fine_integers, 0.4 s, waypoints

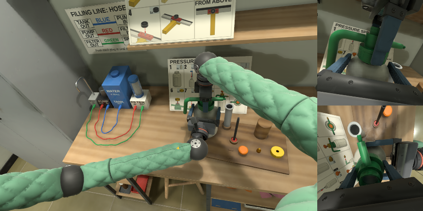R 825 -314 218, 0 1 -100, -99 -14 -1, 72. L 822 -315 183, 100 -1 0, -1 -100 1, 105. Base. Camera 276 -404 842, 59 35 -73, 31 -93 -19
82487,-31398,21754,-23612,20523,111,7158,82164,-31457,18289,22153,-37,22099,10515,0,0,0

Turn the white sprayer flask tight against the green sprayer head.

82549,-31318,21850,-12533,28723,122,6165,82178,-31437,18287,22179,-4,22110,9000,-5,3,-1
